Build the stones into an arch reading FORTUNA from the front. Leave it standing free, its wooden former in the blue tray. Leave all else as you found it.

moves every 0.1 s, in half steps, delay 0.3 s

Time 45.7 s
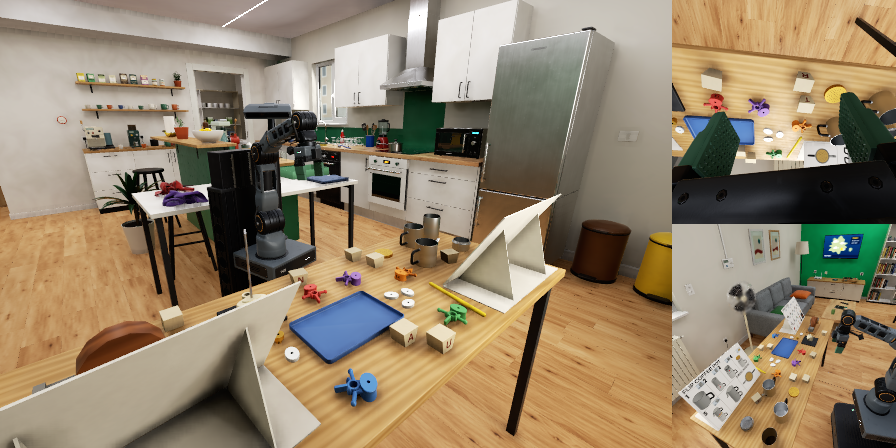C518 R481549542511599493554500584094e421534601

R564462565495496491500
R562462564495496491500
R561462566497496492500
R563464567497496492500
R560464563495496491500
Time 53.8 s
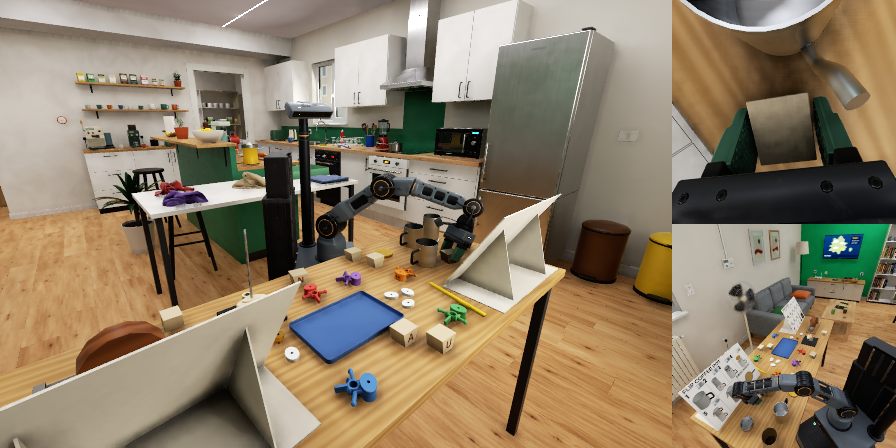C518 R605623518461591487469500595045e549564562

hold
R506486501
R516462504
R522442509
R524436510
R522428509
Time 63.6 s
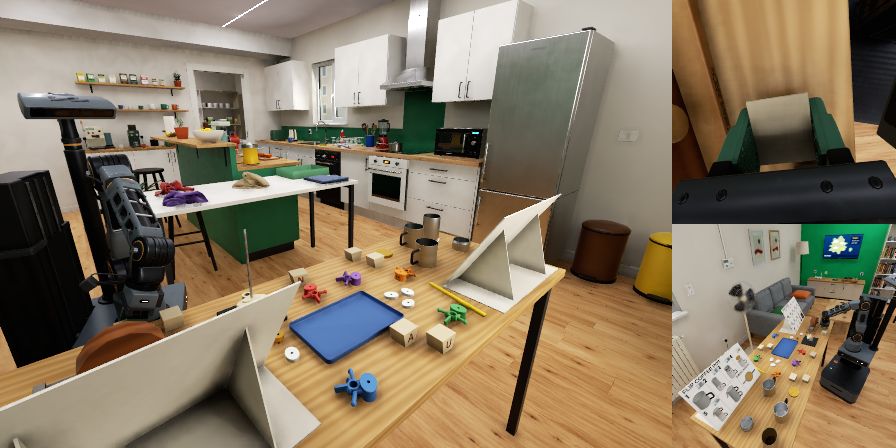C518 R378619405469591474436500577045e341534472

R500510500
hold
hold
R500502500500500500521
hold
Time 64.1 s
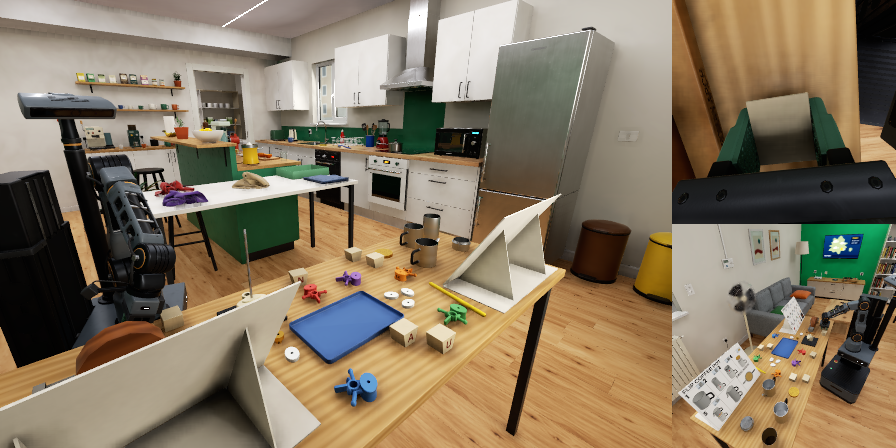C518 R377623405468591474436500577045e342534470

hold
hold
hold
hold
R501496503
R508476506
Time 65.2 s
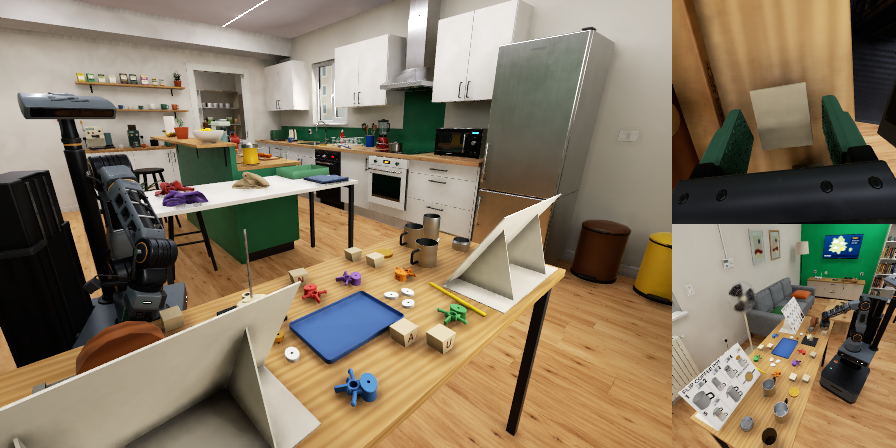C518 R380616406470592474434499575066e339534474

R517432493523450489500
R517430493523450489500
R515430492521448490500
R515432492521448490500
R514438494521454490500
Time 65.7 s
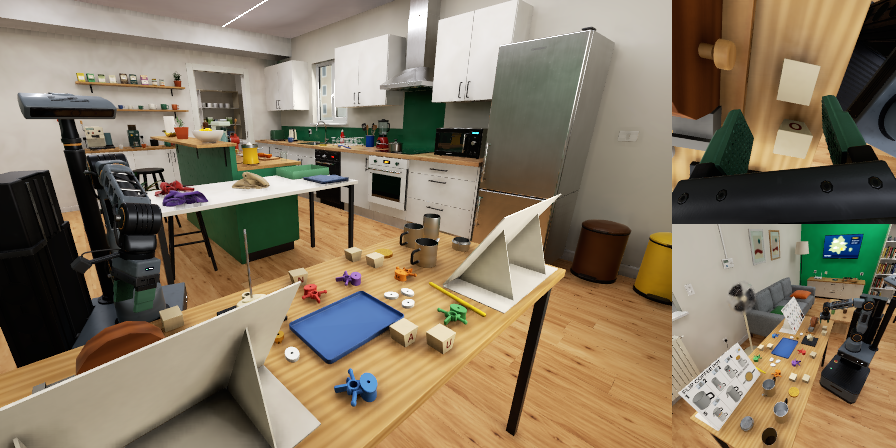C518 R385594405489598485407495535066e337534477

R511450496517464493500
R505472498509478495500
hold
hold
hold
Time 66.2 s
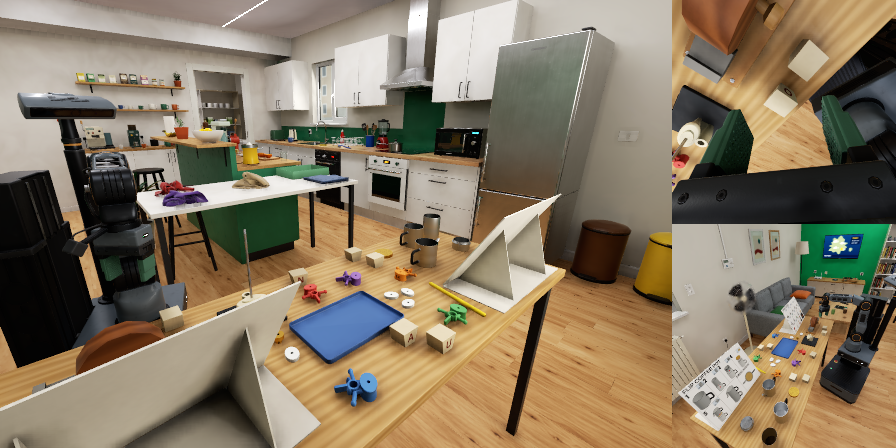C518 R388580404500600499400500499066e339534473

hold
R492502498505520503500
R484504496513542506500
R479508494516556508500
R474510494517564511500
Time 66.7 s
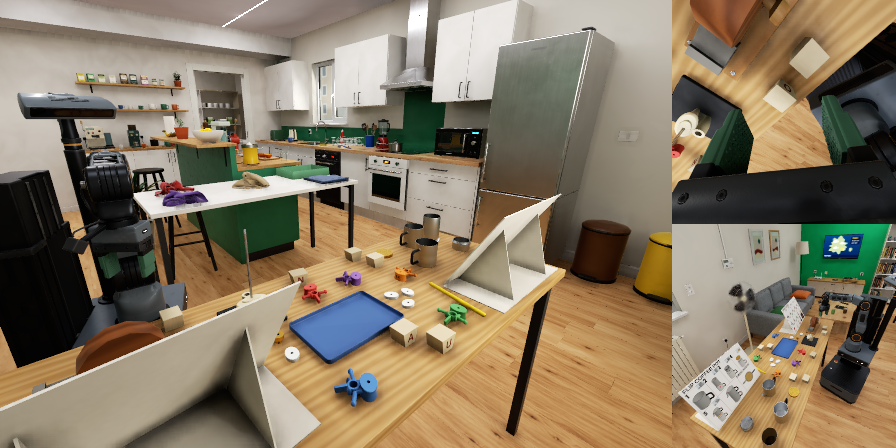C518 R388580404499600501400499504066e340534472

R473512496518568513500
R476512495520570514500
R476514495521570517500
R478514496520568519500
R481516497522566520500
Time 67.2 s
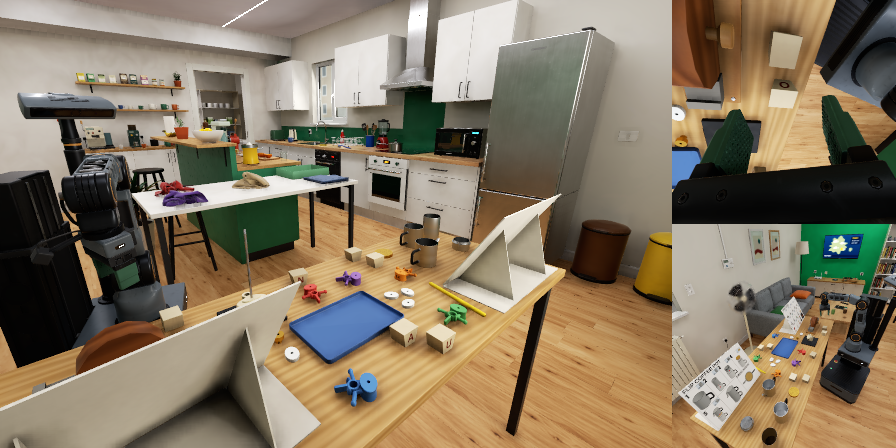C518 R381582402495598520421484559066e343535466

R481518497523566520500
R481520497522568522500
R483520498522566524500
R486522497523564525500
R486522497525566526500
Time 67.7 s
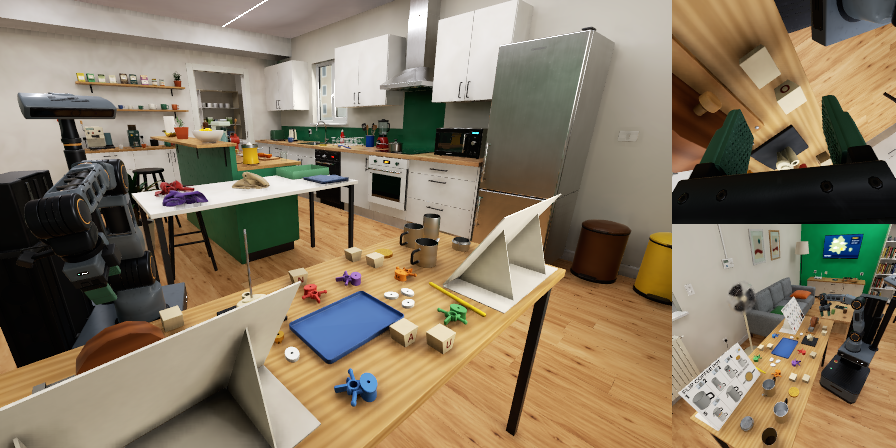C518 R375587401496590543476458588066e345536458

R487522498525564526500
R489522499527564527500
R490524497527562527500
R490524497527562527500
R493524496527562527500
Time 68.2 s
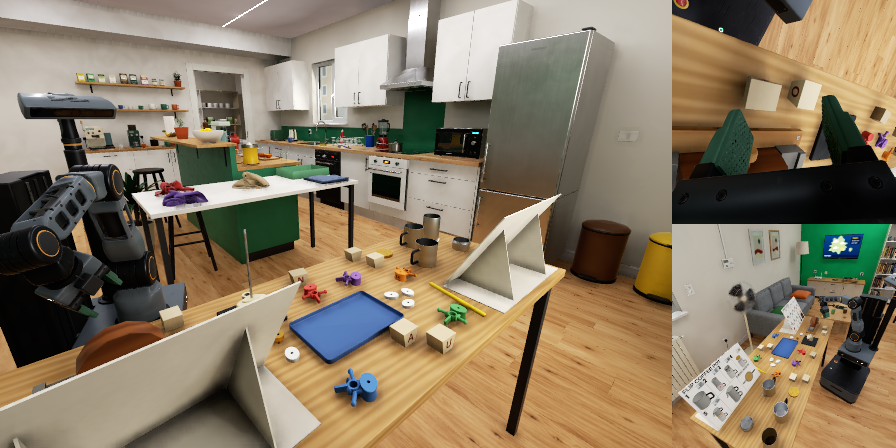C518 R372593400509577563546440565066e345539450

R493524496529562528500
R493526496529562528500
R493526496529562528500
R494526495529562528500
R492528494528562529500
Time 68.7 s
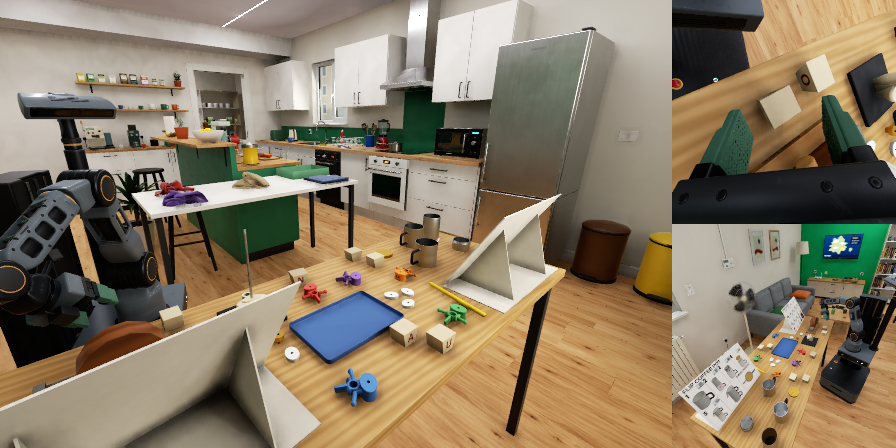C518 R370600400529565570583447516066e343541444

R492528494528562529500
R494526495527562527500
R503528499527562527500
R511530505528554525500
R519528512524544519500
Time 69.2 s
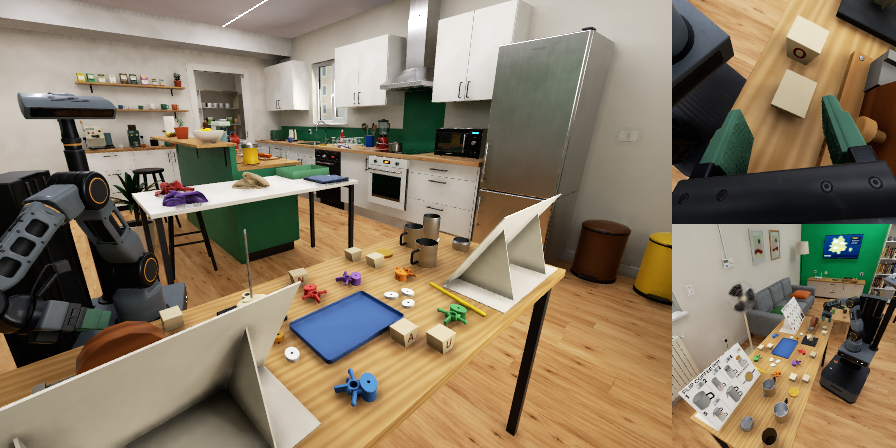C518 R368607398553558563584475452066e339541443

R522522515518532513500
R514512512510516507500
R504504504504504502500
R500502500
hold
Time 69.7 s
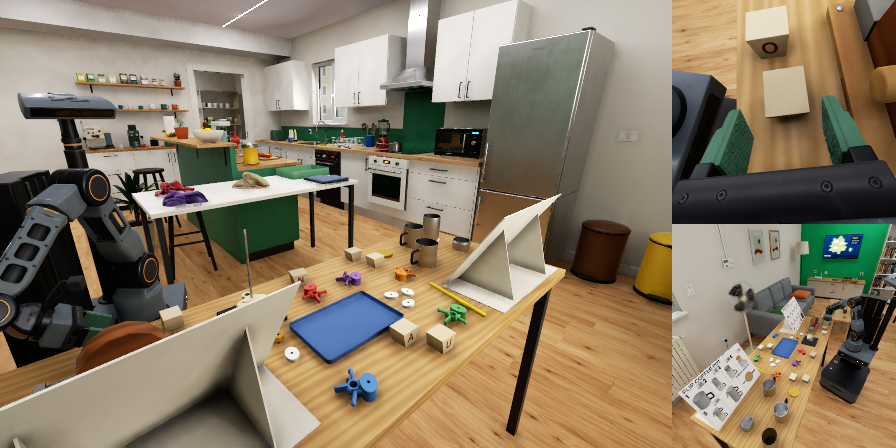C518 R372614401564556552563500423066e338540446

R502500501
R512506508
R522512513
R525516517
R522518518
R521518517
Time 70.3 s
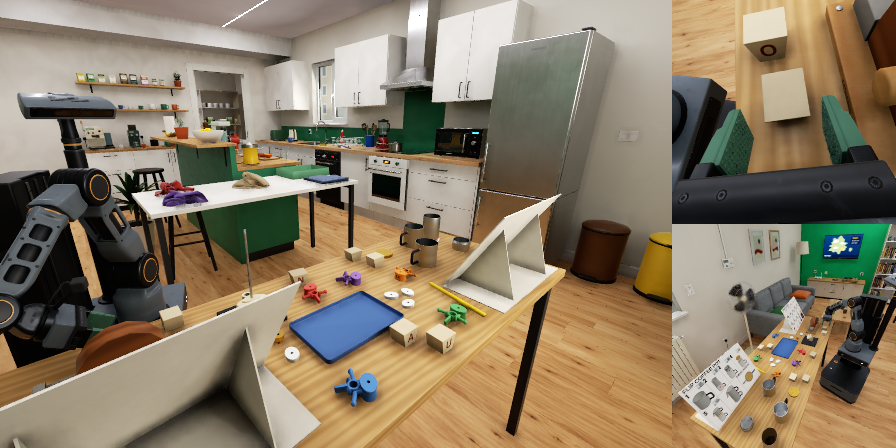C518 R375615402564556553563500423066e339540446

R518516513
R512508508
R504502502
hold
hold
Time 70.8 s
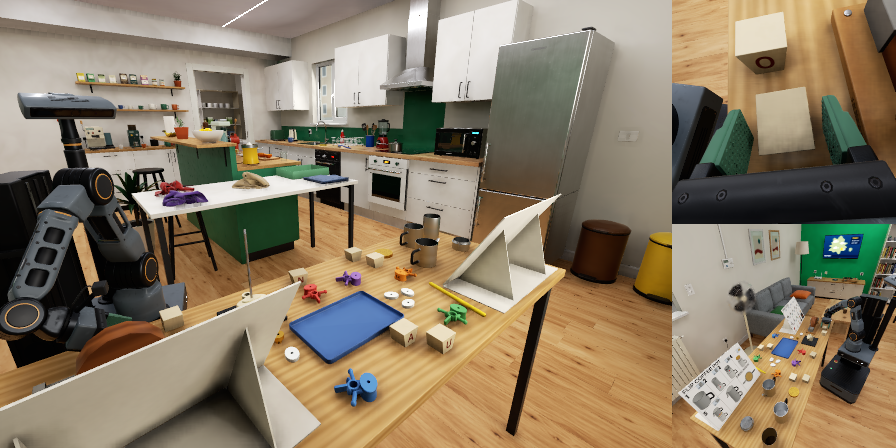C518 R379619406564556553563500423066e341540447

R500500500500500500467
hold
hold
hold
hold
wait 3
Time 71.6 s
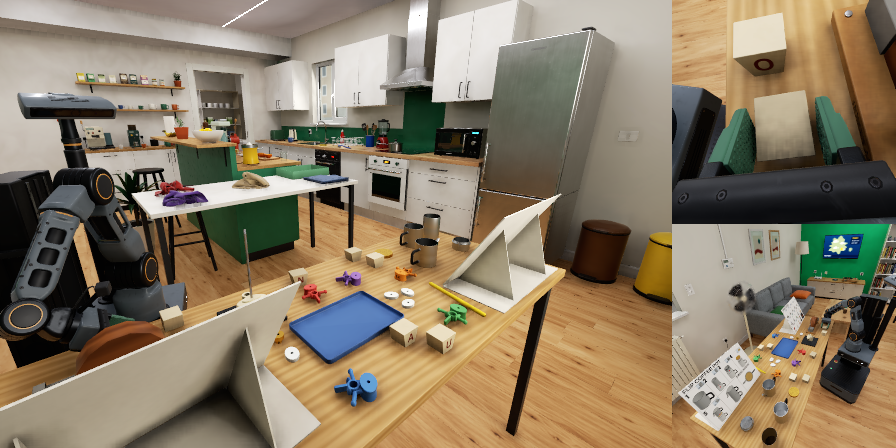C518 R380619406564556553563500423045e341540447

R500486500496500503500
R500458500491500509500
R505434498487500518500
R516422495480500526500
R533422492472500533500
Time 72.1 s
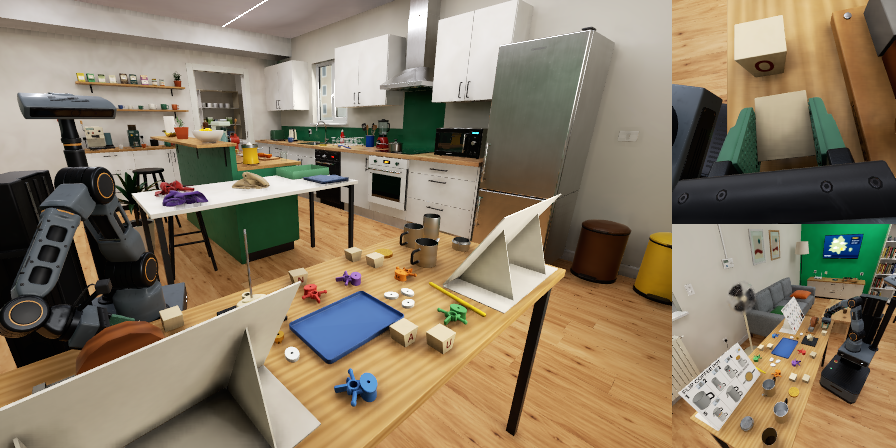C518 R380614406561561550563500423045e341538451

R547430490468500538500
R558444486466500541500
R563458485466500541500
R565472485466502541500
R566486484466502541500
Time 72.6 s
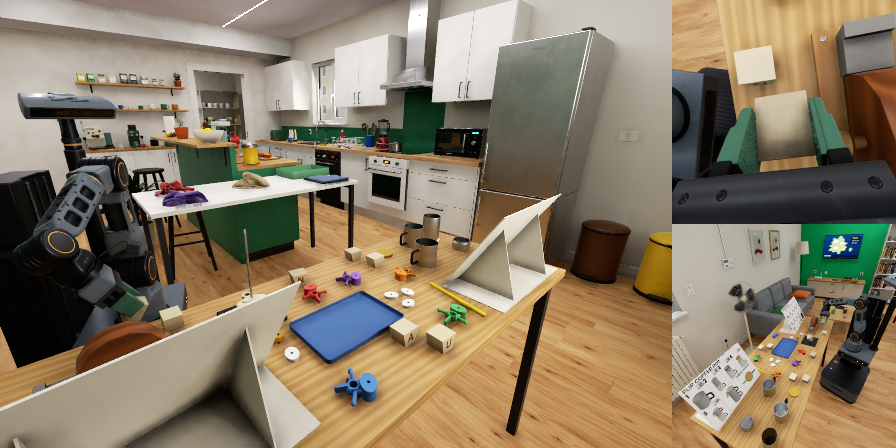C518 R390596404537588531564500423045e341535466

R568500485466500541500
R571516484465500543500
R567530482466500541500
R559540480467500539500
R538546481472500533500
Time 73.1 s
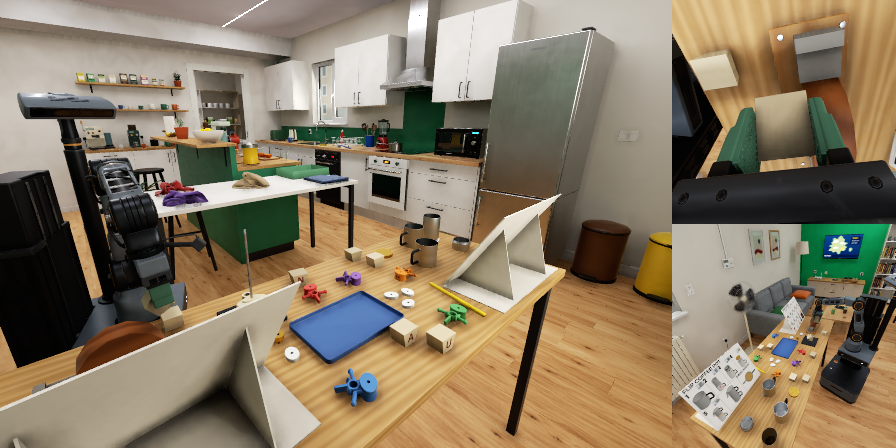C518 R408594400498600499563500423045e351536461

R513546482480500523500
R495534487489500513500
R494516495
hold
hold
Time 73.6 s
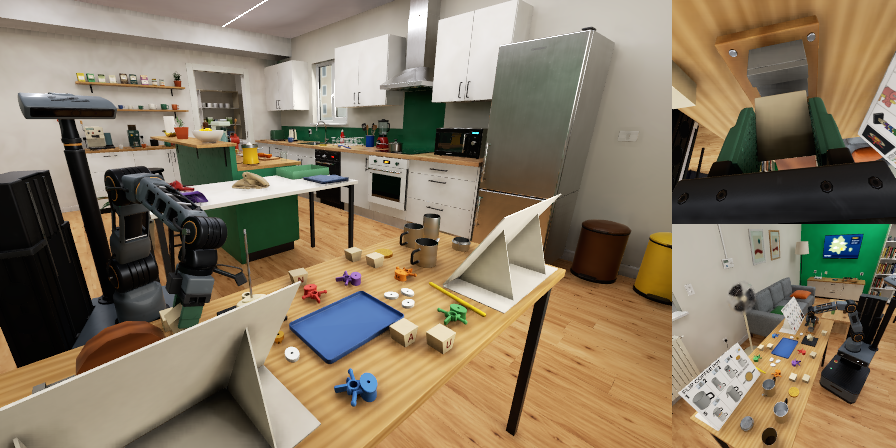C518 R416605395472593477563500423045e364541456

hold
R495506497
R490514493
R492516494
R496514498
R498514499
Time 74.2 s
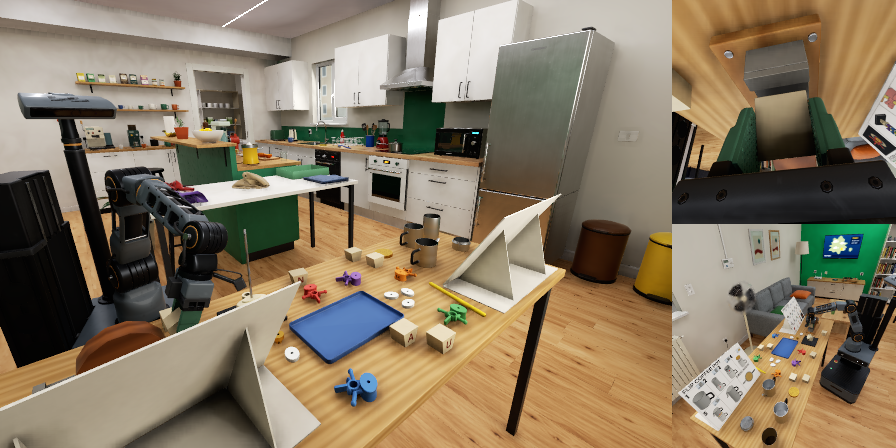C518 R415607394472593477563500423045e364541455

R500512500
R502508501
hold
hold
R500502500502500501521
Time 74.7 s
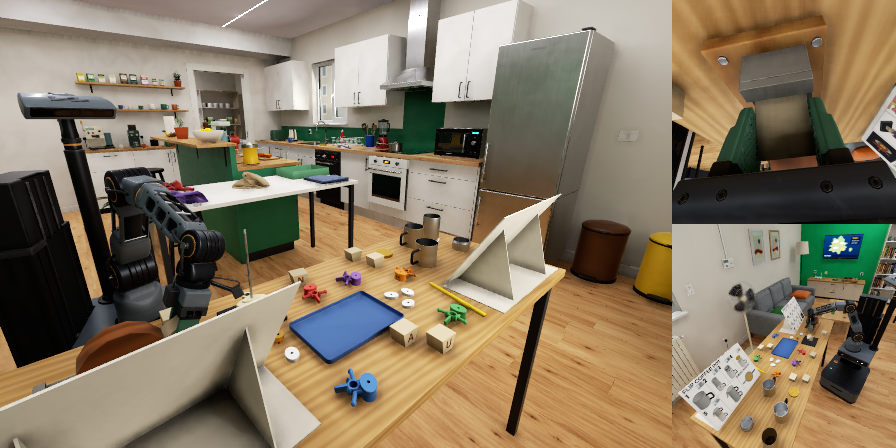C518 R415611394472593477563500423045e364541455

hold
hold
hold
hold
hold
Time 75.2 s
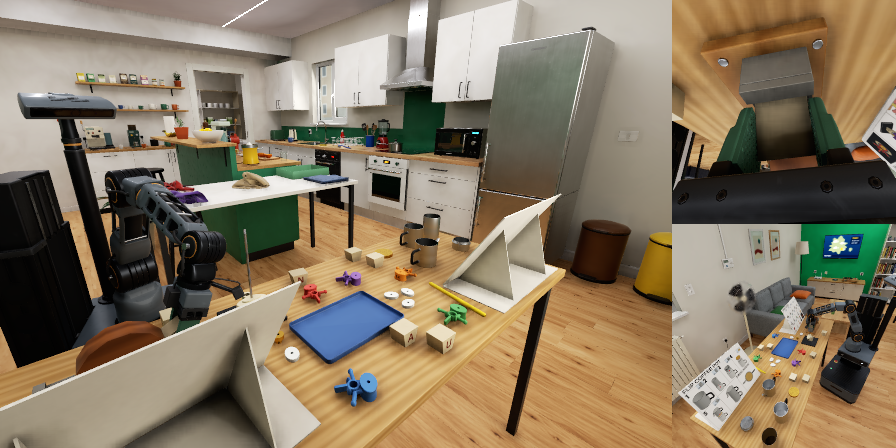C518 R415611394471593477563501423046e364542455

hold
hold
R504486504
R509466509498500499500
R508452515503490499500
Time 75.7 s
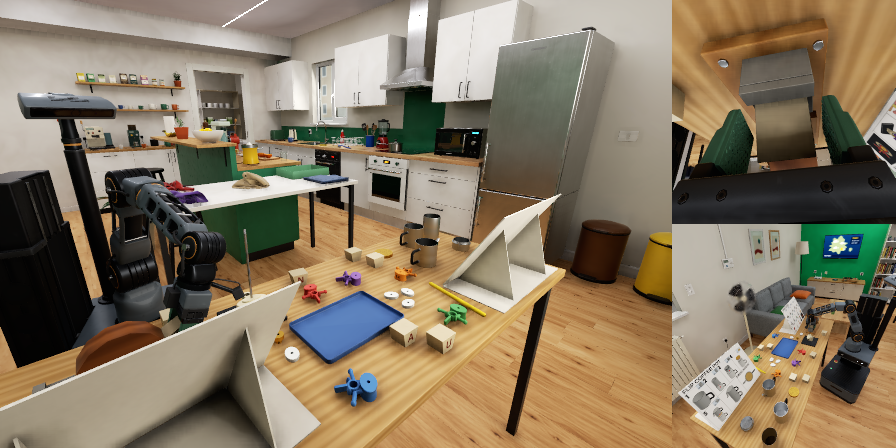C518 R415611394471593477563501423066e364542455

R498448521512474499500
R488450525517464497500
R480456526521456497500
R478464527523454498500
R478468527523454498500
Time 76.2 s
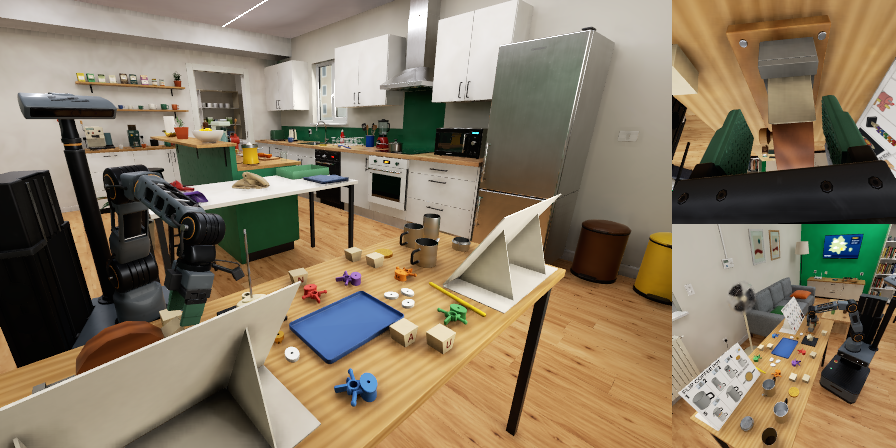C518 R414598399478595481578506438066e360539459

R476474526523454498500
R475484528523452498500
R474494530523452498500
R473504531523454498500
R473516531523454498500
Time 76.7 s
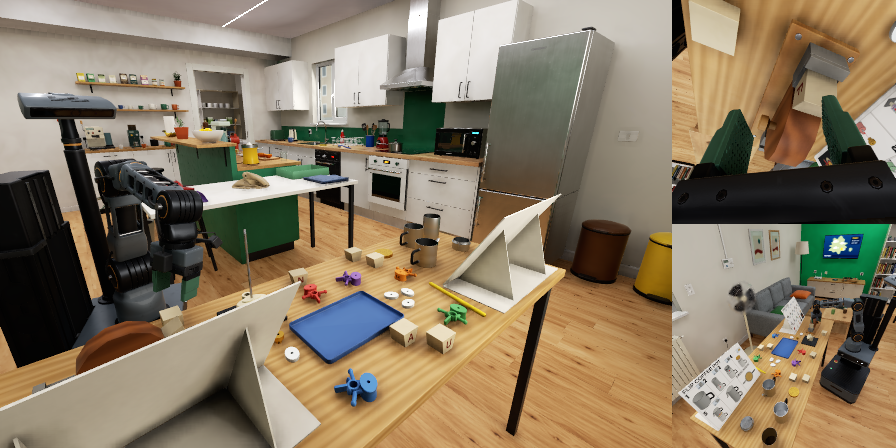C518 R408591406485599493596513476066e351536464

R472528531523452498500
R472536529523452498500
R477542529521454497500
R479550525521454497500
R482554522521456499500
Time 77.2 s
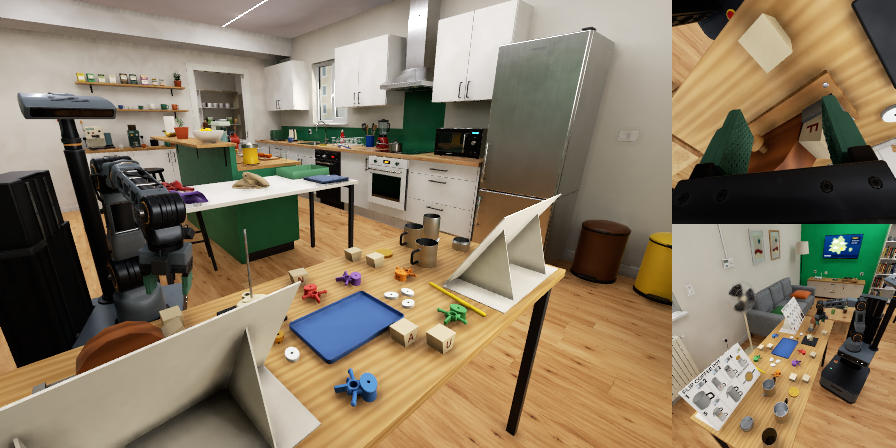C518 R401597414487599508597511524066e346535467

R487552518518462500500
R489544513516470499500
R494528508510480498500
R498512504
R499502502
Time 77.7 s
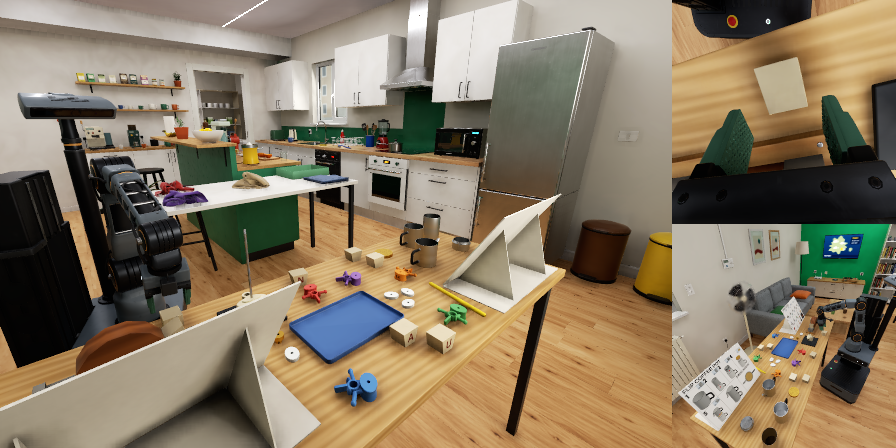C518 R396610420483596521581501559066e347535466

hold
hold
R498514504
R496528507502500501500
R494532508
R494532508
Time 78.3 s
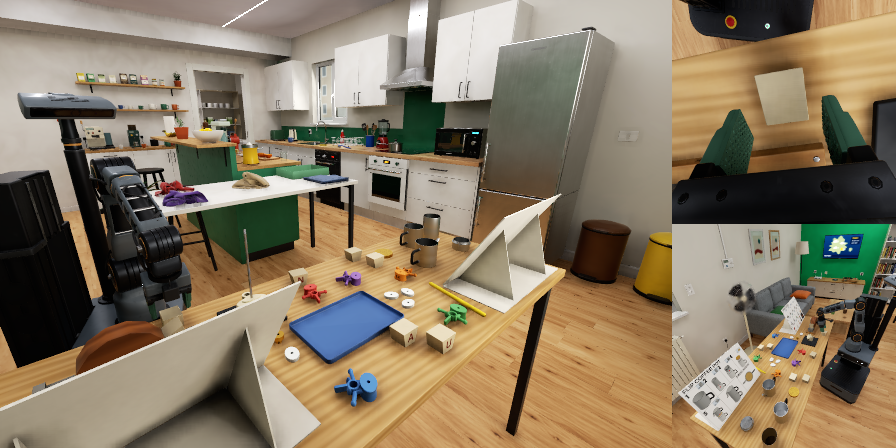C518 R396612420483596521578500562066e348535465

R495530506
R497526505
R498516504
hold
hold
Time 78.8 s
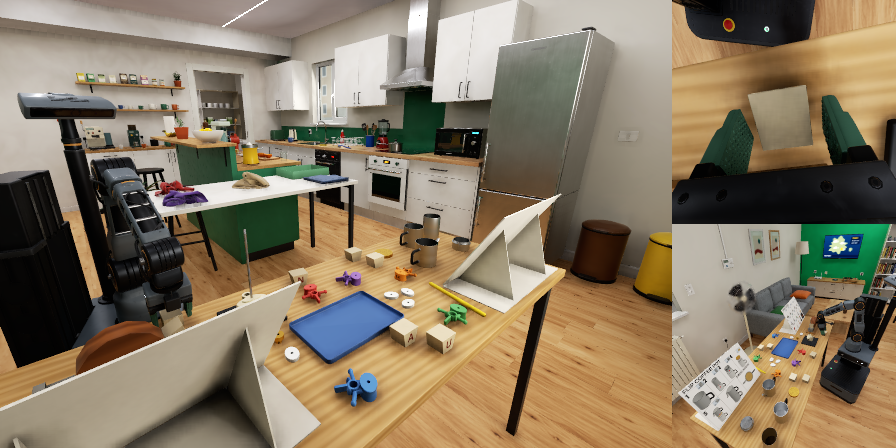C518 R394621422482596522578500562066e349536464

hold
R500500500500500500467
hold
hold
hold
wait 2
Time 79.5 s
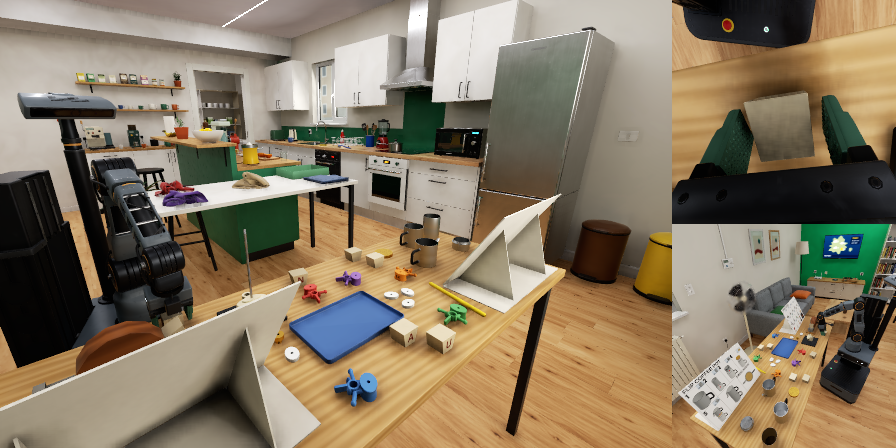C518 R394622423482596522578500562057e349536464

hold
hold
R500486500495506502500
R499464497488516505500
R501446494482526509500
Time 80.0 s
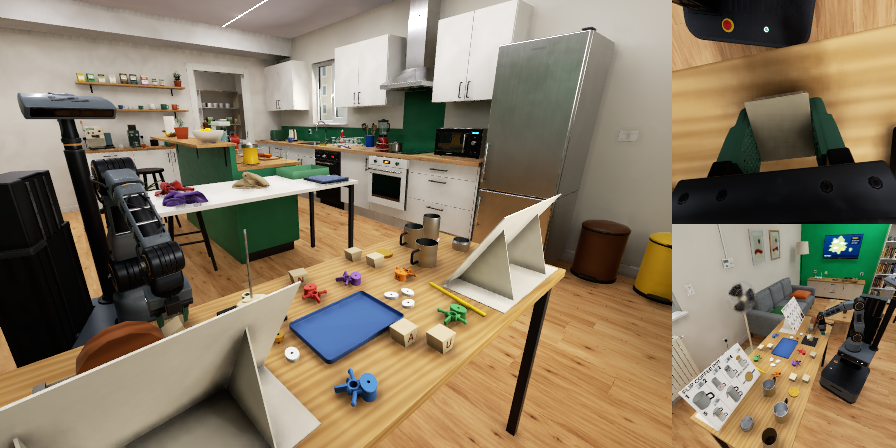C518 R394622423482596522579501562045e349536464

R506438487477536511500
R510440480472540511500
R511444474471542510500
R512450470471542508500
R516458468471542508500
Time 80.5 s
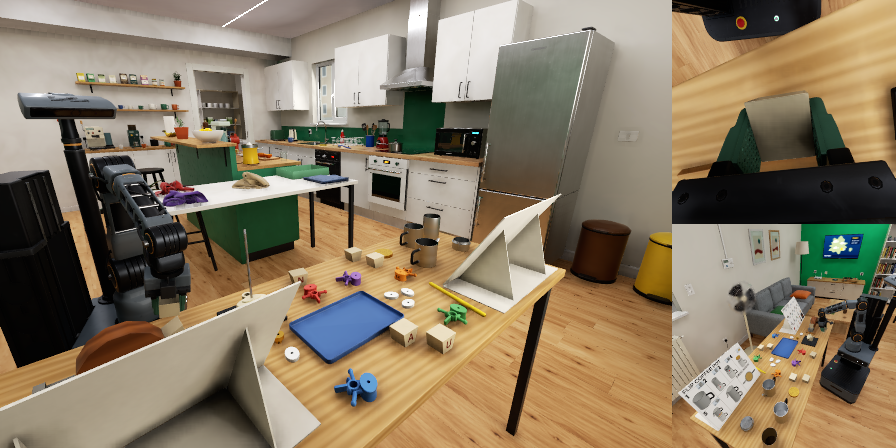C518 R395609420479597509591516538045e345535469

R518464464471542508500
R519466462471540508500
R519468462470540507500
R519472462469540505500
R519474458467540504500
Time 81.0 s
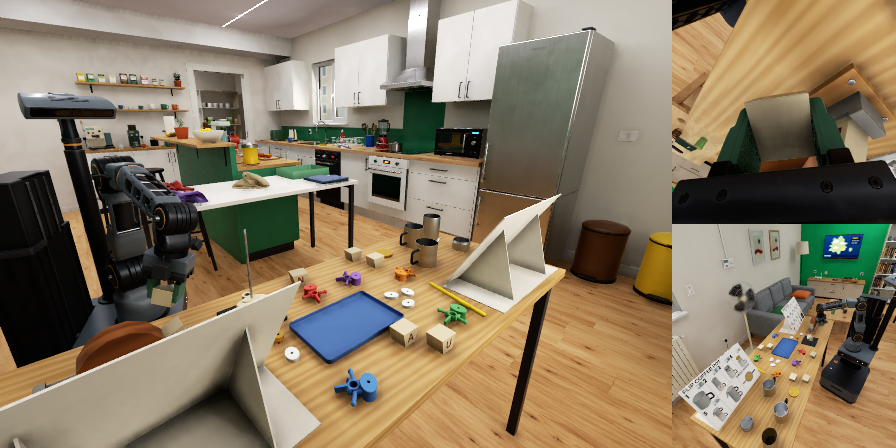C518 R400597411472596492596528493045e348535467

R519478456468540502500
R522484455467540499500
R522488455467538499500
R520496454465538498500
R518506455465536498500
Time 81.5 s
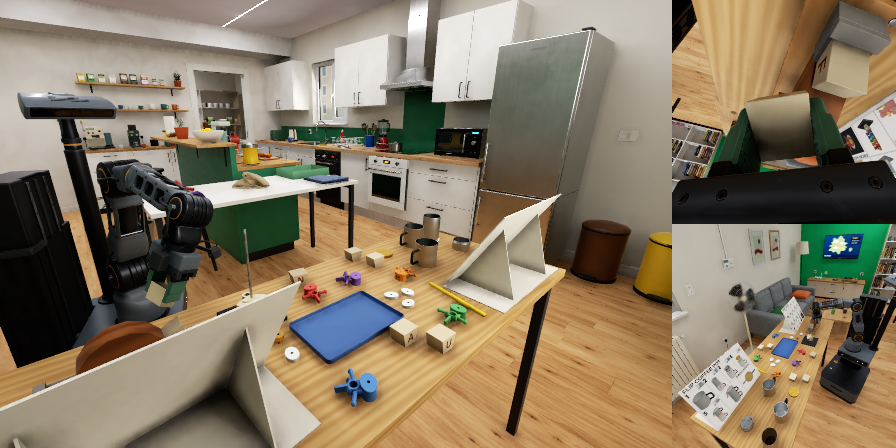C518 R406590398462589475582520446045e356537461

R509518464472530497500
R498528477480520499500
R493526488487512498500
hold
hold
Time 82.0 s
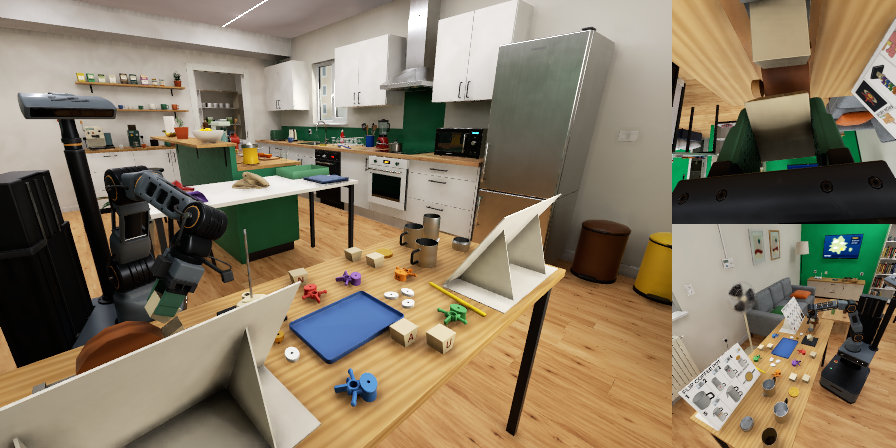C518 R408594389455582465565503424045e363541456

hold
hold
R500508500
R500516500
R502516501
R503514504
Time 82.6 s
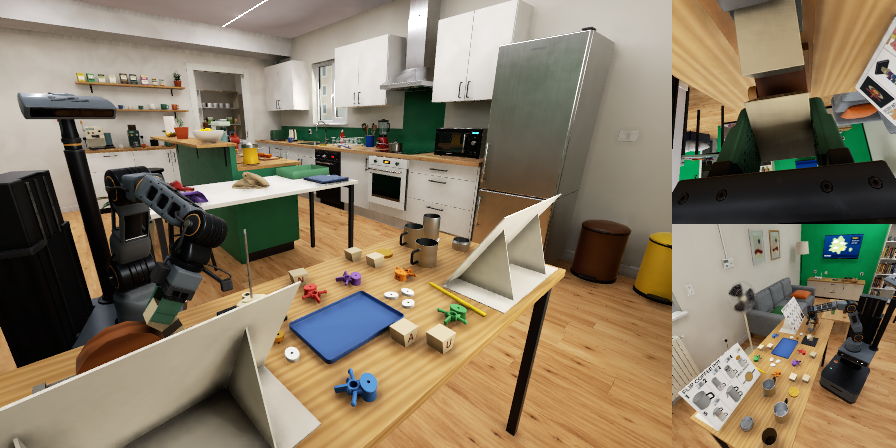C518 R408596388455582464563500422045e363541456

R503512504
R504508502
R502504501
hold
hold
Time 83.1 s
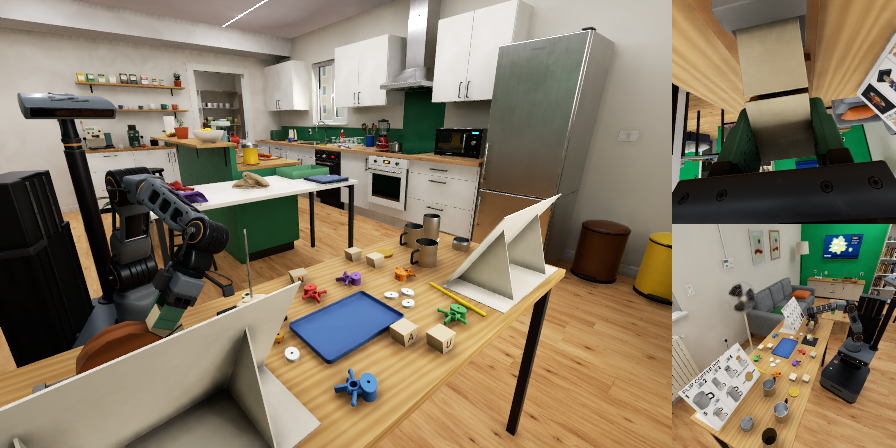C518 R409600389455582464563500422045e364541456

R500500500500500500521
hold
hold
hold
hold
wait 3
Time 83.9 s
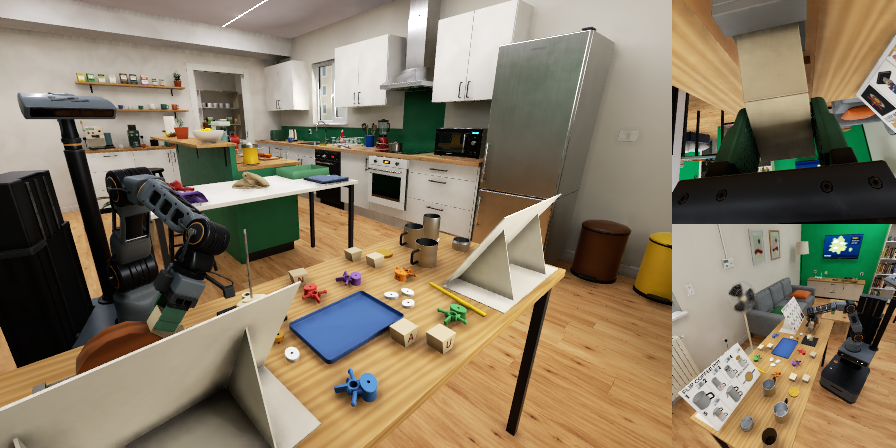C518 R409600389455582464563500422057e364541456

R506490505
R514472512
R513454520
R499438524
R480430530
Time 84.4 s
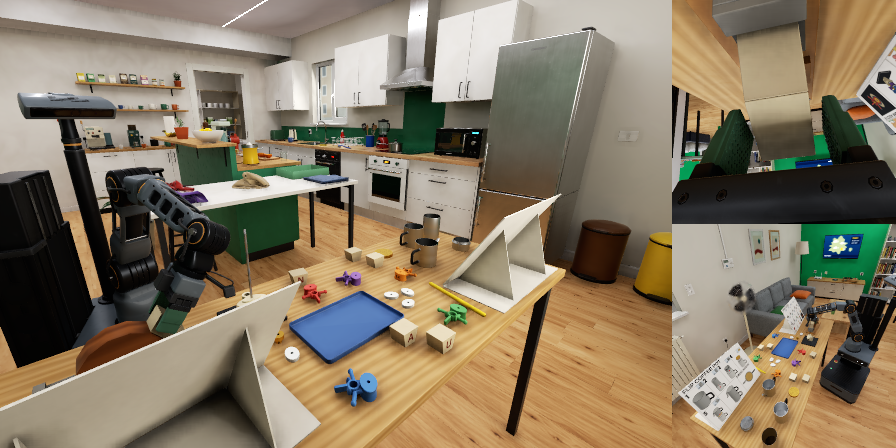C518 R410599390455582464563500422066e365541456

R462434537
R451464545
R449510553
R453546555
R456564552
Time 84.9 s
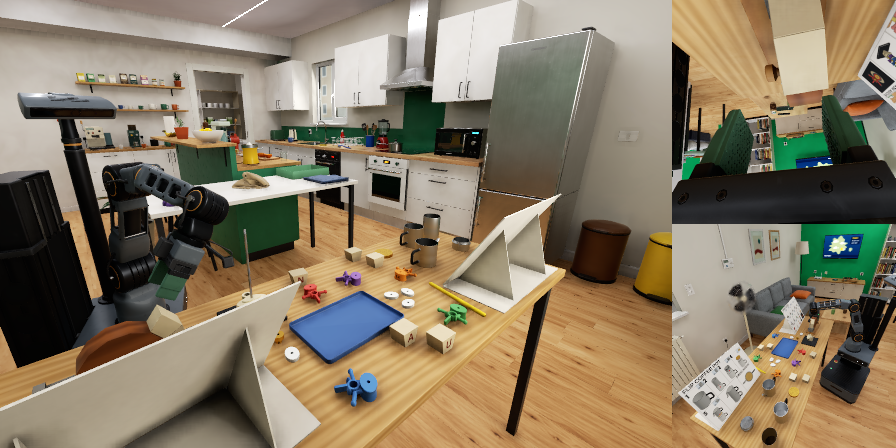C518 R405582398455582464563500423066e355537464

R463570548
R467570544
R472564538
R479550530
R488532521
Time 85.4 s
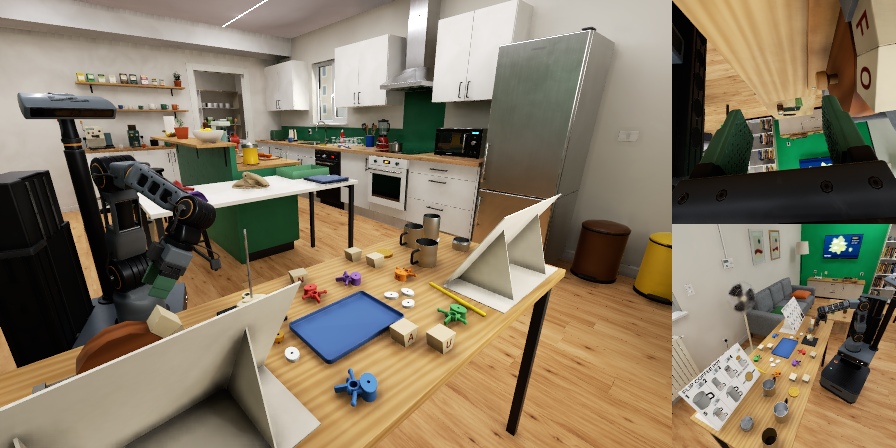C518 R393597412455581463563500423066e344534472

hold
hold
hold
hold
hold
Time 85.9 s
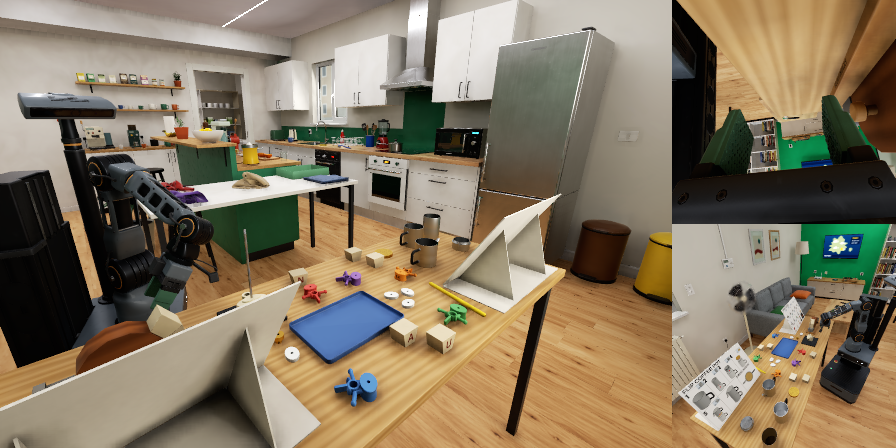C518 R388606417455581463563500422066e342534473

R500496500
R500488500e500488500
R500478500e501476498
R500472500e503468499
R500466500e501464498
R500456500e500460500
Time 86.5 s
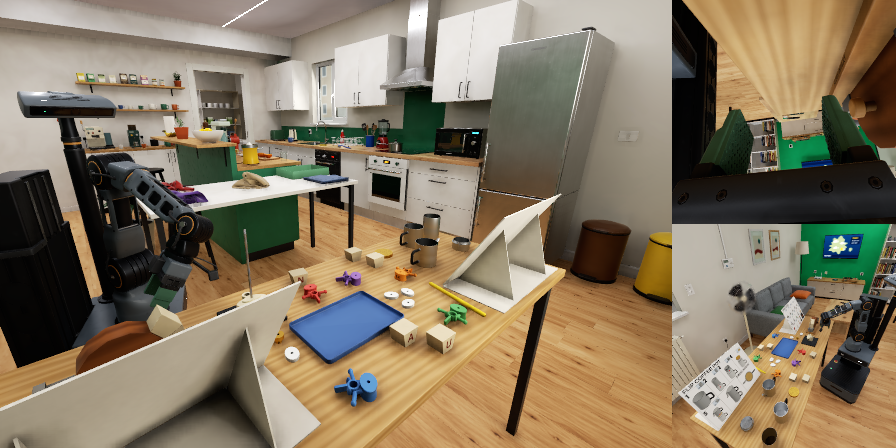C518 R388603417455582464563500422066e341532473

R500450500e497458501
R500450500e497458501
R500452500e499458502
R500458500e500460500
R500462500e501460498
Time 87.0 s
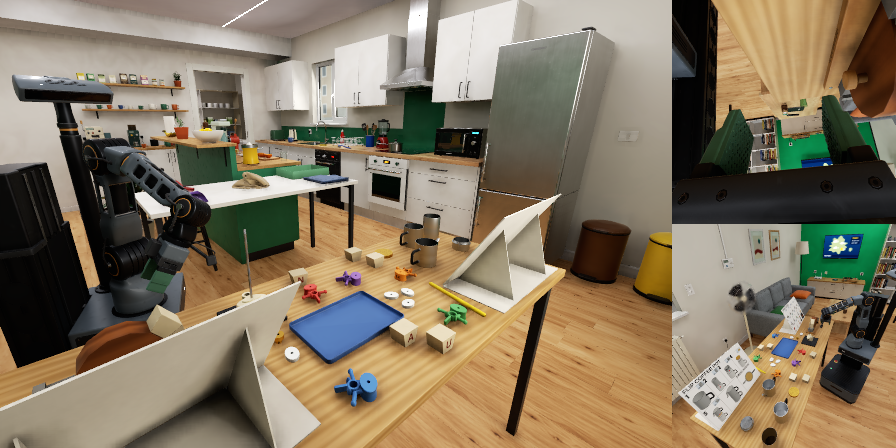C518 R388591417455582464563500422066e341521473

R500462500e501460498
R500458500e500460500
R500460500e500460500
R500462500e501460498
R500460500e500460500
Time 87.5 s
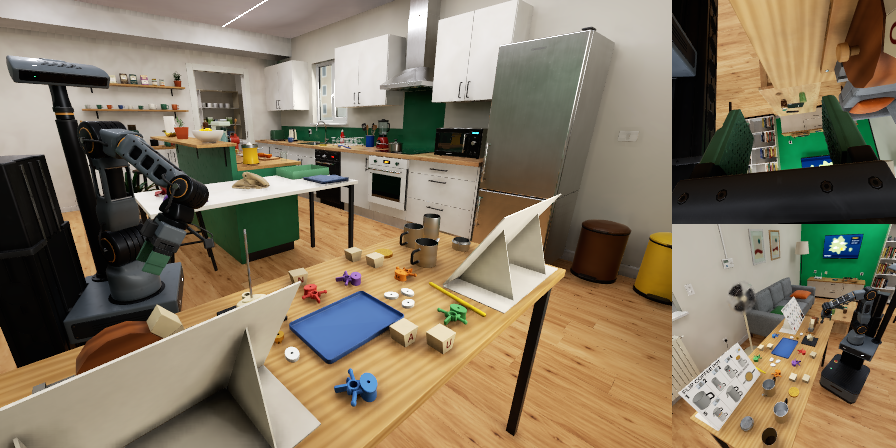C518 R388578417455582464563500422066e341510473

R500460500e500460500
R500462500e501460498
R500460500e500460500
R500460500e500460500
R500458500e500460500
